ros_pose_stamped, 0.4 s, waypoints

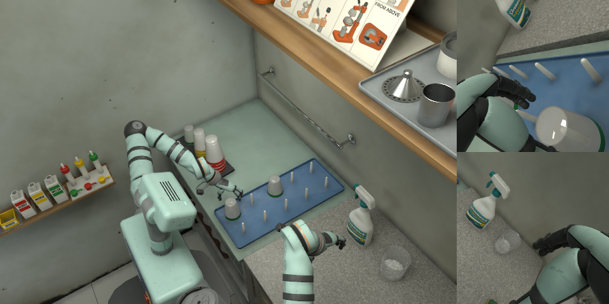R 411 -298 439, 0 0 -100, 100 0 0, 81, tips 13 -10 103, 18 89 104, 3 90 105. L 372 245 113, 0 -1 -100, -83 55 0, 69, tips 13 2 105, 18 -80 105, 3 -80 106. Base. Camera 5 -737 1478, 26 64 -72, 87 -48 -12
right_pose: {position: {x: 0.4106, y: -0.2976, z: 0.4391}, orientation: {x: -0.707, y: -0.708, z: 0.000, w: 0.002}}
right_gripper: {position: 0.0806}
right_thumb: {thumb_x: 0.0126, thumb_y: -0.0103, thumb_z: 0.1033}
right_index: {index_x: 0.0178, index_y: 0.0890, index_z: 0.1043}
right_middle: {middle_x: 0.0034, middle_y: 0.0896, middle_z: 0.1053}
left_pose: {position: {x: 0.3718, y: 0.2453, z: 0.1134}, orientation: {x: 0.472, y: -0.882, z: 0.003, w: 0.002}}
left_gripper: {position: 0.0692}
left_thumb: {thumb_x: 0.0132, thumb_y: 0.0017, thumb_z: 0.1046}
left_index: {index_x: 0.0177, index_y: -0.0802, index_z: 0.1055}
left_middle: {middle_x: 0.0034, middle_y: -0.0799, middle_z: 0.1056}
base: {forward: 0.0000, left: 0.0000, turn_left: 0.000}

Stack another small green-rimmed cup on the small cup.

right_pose: {position: {x: 0.4105, y: -0.2976, z: 0.4392}, orientation: {x: -0.707, y: -0.707, z: 0.000, w: 0.001}}
left_pose: {position: {x: 0.3709, y: 0.2435, z: 0.0894}, orientation: {x: 0.474, y: -0.880, z: 0.003, w: 0.001}}
left_gripper: {position: 0.0522}
left_thumb: {thumb_x: 0.0132, thumb_y: -0.0093, thumb_z: 0.1046}
left_index: {index_x: 0.0177, index_y: -0.0702, index_z: 0.1055}
left_middle: {middle_x: 0.0034, middle_y: -0.0689, middle_z: 0.1056}
base: {forward: 0.0000, left: -0.0004, turn_left: 0.000}
